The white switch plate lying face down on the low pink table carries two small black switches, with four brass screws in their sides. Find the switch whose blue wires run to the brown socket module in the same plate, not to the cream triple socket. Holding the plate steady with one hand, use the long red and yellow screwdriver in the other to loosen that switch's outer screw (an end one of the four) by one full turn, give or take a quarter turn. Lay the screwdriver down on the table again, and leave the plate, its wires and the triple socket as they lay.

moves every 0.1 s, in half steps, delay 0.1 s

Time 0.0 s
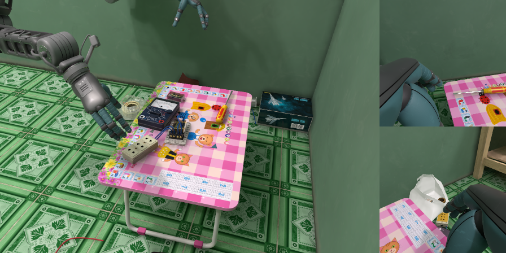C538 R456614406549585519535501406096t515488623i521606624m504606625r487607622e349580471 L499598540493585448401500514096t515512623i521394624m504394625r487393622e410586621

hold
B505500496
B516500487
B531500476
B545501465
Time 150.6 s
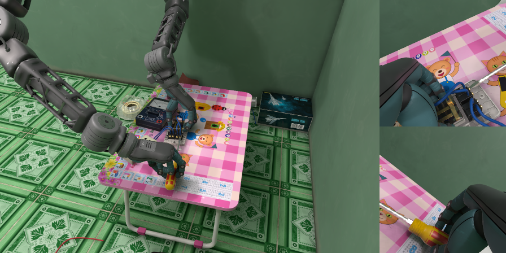C538 R488648390540592500592460496021t515529625i523565625m506565625r490543556e383570432 L492650446480596482403484519035t515478624i521429625m504429625r488430621e488567544

R492500502494500472500
R492500502496498472500
R492502502496498472500e524526535
R494502502494498472500e530520525
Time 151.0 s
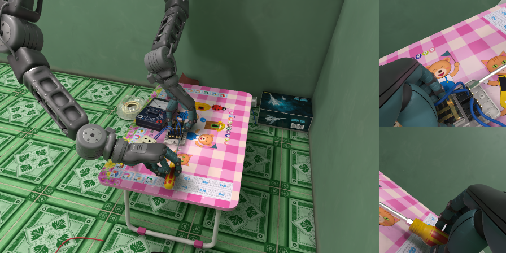C538 R488648390555583497583444498021t516529625i523565625m506565625r490543556e386576441 L492650446480596482403484519035t515478624i521429625m504429625r488430621e488567544

R496502501494498472500
R496500501496498472500
R497502503497498474500
R497502503495498476500
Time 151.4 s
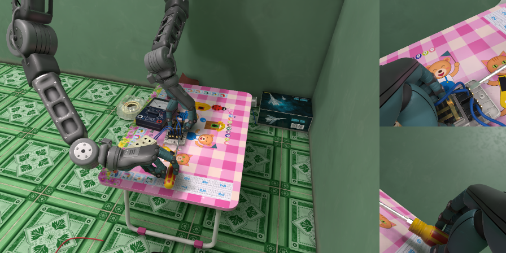C538 R488648390572570496570428501021t516529625i523565625m506565625r490543556e393579445 L492650446481596482403484519035t515478624i521429625m504429625r488430621e488567544

R496502501497500482500
R497500503499500490500
R499500502
hold
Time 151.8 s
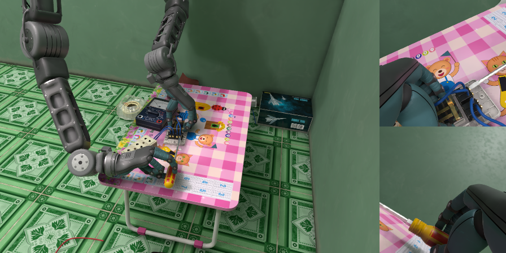C538 R488647390581559495559419503021t515528625i523565625m506565625r490543556e401579444 L492650446481596482403484519035t515478624i521429625m504429625r488430621e488567544

R499502502500500500500t503528489
hold
R499500502
hold
R497500497
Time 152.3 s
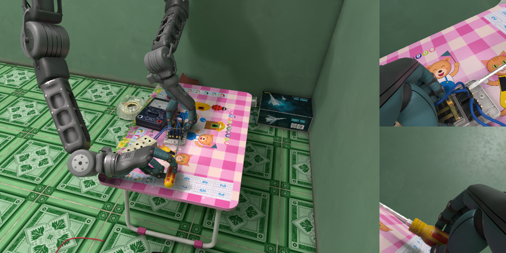C538 R488647390581559495559419503021t515529625i523565625m506565625r490543556e401579445 L492650446481596482403484519035t515478624i521429625m504429625r488430621e488567544

R497500490
R498498484
R497494482
R497496488
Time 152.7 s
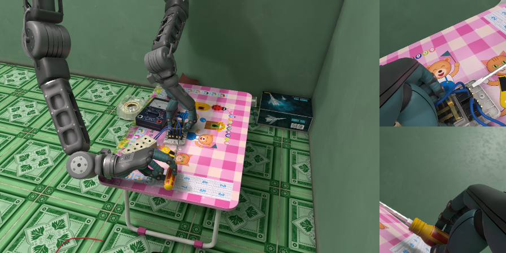C538 R487647388581559495559419503021t515529625i523565625m506565625r490543556e402579443 L492650446481596482403484519035t515478624i521429625m504429625r488430621e488567544

hold
hold
hold
hold
R506498500502500506500
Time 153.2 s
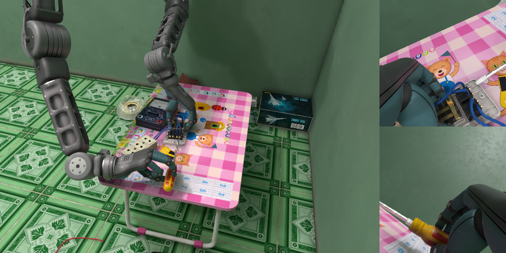C538 R487647387581559495559419503021t515529624i523565625m506565625r490543556e403578442 L492650446481596482403484519035t515478624i521429625m504429625r488430621e488567544

R516496500504502513500t502527490
R527494499506504523500
R536494502509506531500
R541492507508506535500
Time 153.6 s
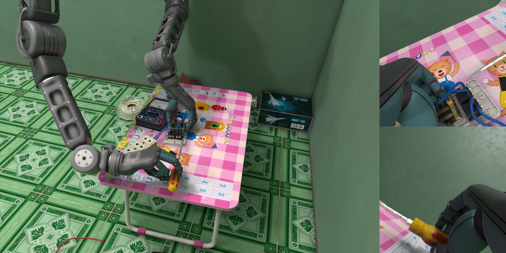C538 R491646387573569496569427499021t515529625i523565625m506565625r490543556e399579443 L491650446481596482403484519035t515478624i521429625m504429625r488430621e488567544

R543494511508508537500
R540498516509508539500
R538500518511508539500
R533502520510508535500
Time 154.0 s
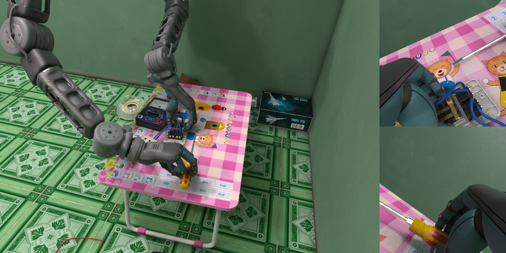C538 R500646390550586497586450491021t515529625i523565625m506565625r490543556e392576439 L492650446481596482403484519035t515478624i521429625m504429625r488430621e488567544

R528504519508506529500
R524508520508506527500e527438424
R519508517506504523500e536440434
R513510515507504519500e539448448
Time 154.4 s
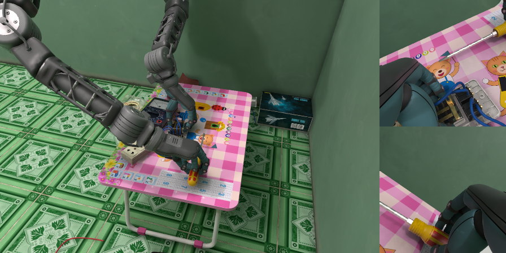C538 R505648394531595499594470485021t515529625i523565625m506565625r490543556e395564423 L492650446481596482403484519035t515478624i521429625m504429625r488430621e488567544

R509512516507504519500e539458462
R508514514505504517500e534476480
R508516512503504512500
R503514510502502508500
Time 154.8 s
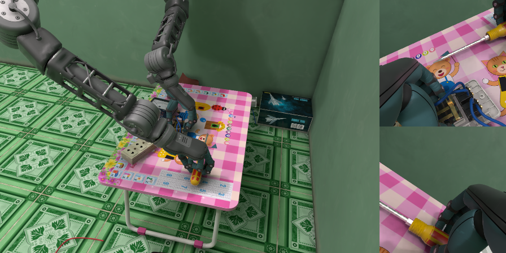C538 R507650396519598502597482482021t515529625i523565625m506565625r490543556e402556415 L492650446481596482403484519035t515478624i521429625m504429625r488430621e488567544

hold
R500500500
hold
Lt502467489i500518495m500507499r500505499
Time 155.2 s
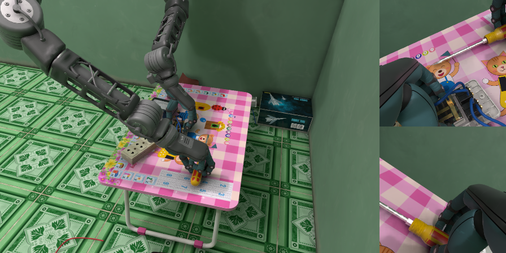C538 R507652397517599502597484482021t515529625i523565625m506565625r490543556e404556416 L492650446481596482403484519035t515478624i521429625m504429625r488430621e488567544

R499502502 Lt500484496i500508498m500503499r500502500
R499504502t501525491i499489496m499488495 Lt500501500i500499500m500499500r500499500
Rt500511497i500495499m500494498 Lt500502500i500497500m500497500r500497500
Rt500499500i500501500m500501500 Lt500504500i500496500m500495500r500495500
Rt500498500i500503500m500503500 Lt500508500i500492500m500490501r500490501
